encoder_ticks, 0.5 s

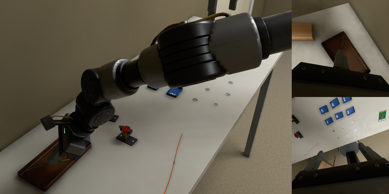R joints 124 -20 -124 75 -51 41 -170, 506 100 316, 0 0 -100, 0 -100 0, 110. L joints 74 51 -114 53 -33 -19 -25, 625 673 45, 40 45 -79, 82 -56 10, 0. Torso joints 809. Camera 61 931 661, 54 -60 -59, -74 -67 0
3455,1822,632,2906,1472,2520,117,110,2888,2623,747,2647,1671,1834,1762,0,809

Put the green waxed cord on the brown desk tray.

3455,1822,632,2907,1472,2520,117,110,2854,2584,748,2547,1697,1888,1744,0,809
